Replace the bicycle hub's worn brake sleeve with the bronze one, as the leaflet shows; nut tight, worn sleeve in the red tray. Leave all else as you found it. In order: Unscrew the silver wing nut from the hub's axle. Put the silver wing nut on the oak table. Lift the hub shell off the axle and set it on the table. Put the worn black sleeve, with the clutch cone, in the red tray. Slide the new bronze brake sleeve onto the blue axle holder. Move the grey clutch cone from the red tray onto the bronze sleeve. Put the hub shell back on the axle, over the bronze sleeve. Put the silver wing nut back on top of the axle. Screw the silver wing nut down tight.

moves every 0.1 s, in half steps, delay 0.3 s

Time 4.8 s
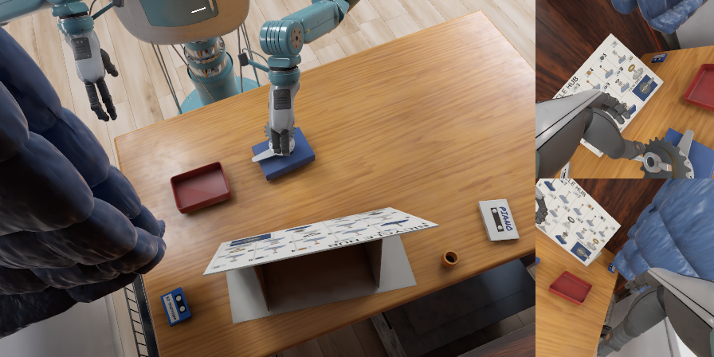C562 R398673398500600500509500400096t515488623i521606624m504606625e325642433 L489702383499600500500500600046t519484625i524423626m506423625e523679465

L431500505t499503500
L437500464t500503500
L473500437t502502500
L515498430t503500500
L552498456t503498500
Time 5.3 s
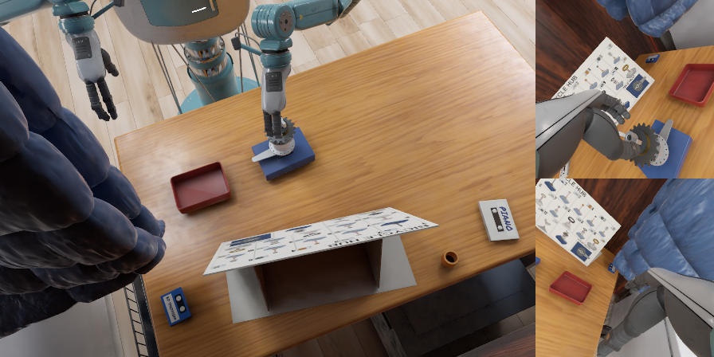C562 R398672398500600500509500400096t515488623i521606624m504606625e325642433 L482702393500600500500500600045t512483624i524423626m506423625e527681470

L572498494t501496500
L559500538t499496500
L528500568t497498500
L483502566
L445500544t498502500
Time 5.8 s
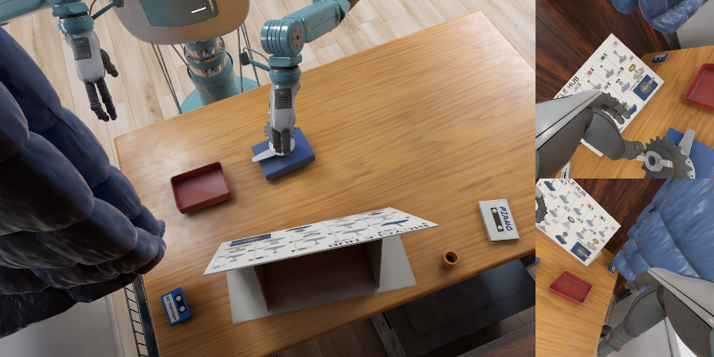C562 R398673398500600500509500400096t515488623i521606624m504606625e325642433 L490701383499600500500500600045t518483624i524423626m506423625e524679465

L430500500t499503500
L441500459t501503501
L480498435t503502501
L521498432
L556498461
